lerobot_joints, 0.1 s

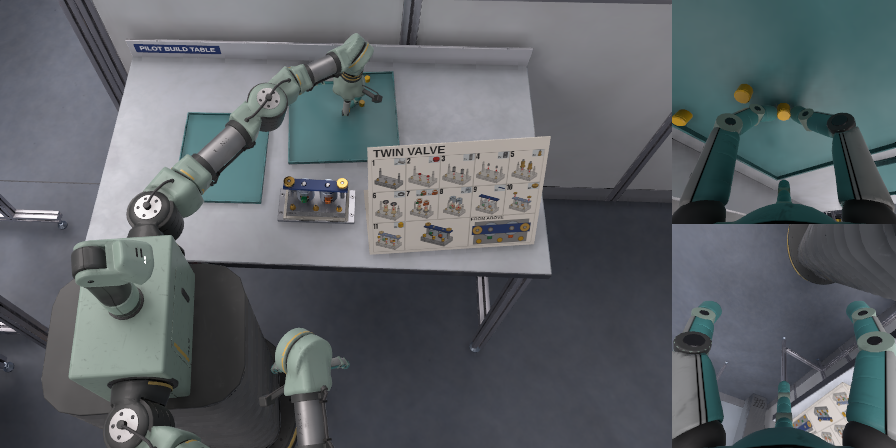R joints 104 37 -77 127 -111 125 139, 355 -140 185, 0 0 -100, 0 100 0, 142, tips 0 -82 147, 71 41 147, -71 41 147. L joints 92 54 -109 24 -114 106 -161, 482 681 23, -11 8 -99, -13 -99 -7, 81, tips 0 17 146, 15 -9 146, -97 -56 127. Torso joints 335. Base. Camera 412 -413 1436, 1 45 -89, 100 -7 -2
{"right_j1.pos": 104.4, "right_j2.pos": 37.2, "right_j3.pos": -76.6, "right_j4.pos": 126.8, "right_j5.pos": -111.0, "right_j6.pos": 124.7, "right_j7.pos": 139.3, "right_grip.pos": 100, "right_thumb_x.pos": 0.0, "right_thumb_y.pos": -81.8, "right_thumb_z.pos": 146.7, "right_index_x.pos": 70.7, "right_index_y.pos": 40.8, "right_index_z.pos": 146.7, "right_middle_x.pos": -70.7, "right_middle_y.pos": 40.8, "right_middle_z.pos": 146.7, "left_j1.pos": 92.4, "left_j2.pos": 53.6, "left_j3.pos": -109.1, "left_j4.pos": 23.8, "left_j5.pos": -114.2, "left_j6.pos": 105.8, "left_j7.pos": -160.9, "left_grip.pos": 57, "left_thumb_x.pos": 0.0, "left_thumb_y.pos": 16.7, "left_thumb_z.pos": 146.2, "left_index_x.pos": 14.9, "left_index_y.pos": -8.8, "left_index_z.pos": 146.4, "left_middle_x.pos": -97.1, "left_middle_y.pos": -55.8, "left_middle_z.pos": 127.2, "t1.pos": 334.6, "forward.pos": 0.0, "left.pos": 0.0, "turn_left.pos": 0.0}

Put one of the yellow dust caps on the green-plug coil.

{"right_j1.pos": 104.4, "right_j2.pos": 37.2, "right_j3.pos": -76.6, "right_j4.pos": 126.8, "right_j5.pos": -111.0, "right_j6.pos": 124.7, "right_j7.pos": 139.3, "right_grip.pos": 100, "right_thumb_x.pos": 0.0, "right_thumb_y.pos": -81.8, "right_thumb_z.pos": 146.7, "right_index_x.pos": 70.7, "right_index_y.pos": 40.8, "right_index_z.pos": 146.8, "right_middle_x.pos": -70.7, "right_middle_y.pos": 40.8, "right_middle_z.pos": 146.8, "left_j1.pos": 97.0, "left_j2.pos": 56.2, "left_j3.pos": -110.9, "left_j4.pos": 30.4, "left_j5.pos": -116.6, "left_j6.pos": 108.2, "left_j7.pos": -159.1, "left_grip.pos": 54, "left_thumb_x.pos": 0.0, "left_thumb_y.pos": 11.6, "left_thumb_z.pos": 146.6, "left_index_x.pos": 14.1, "left_index_y.pos": -7.1, "left_index_z.pos": 146.4, "left_middle_x.pos": -98.2, "left_middle_y.pos": -56.4, "left_middle_z.pos": 126.7, "t1.pos": 334.6, "forward.pos": -0.1, "left.pos": 0.0, "turn_left.pos": 0.0}
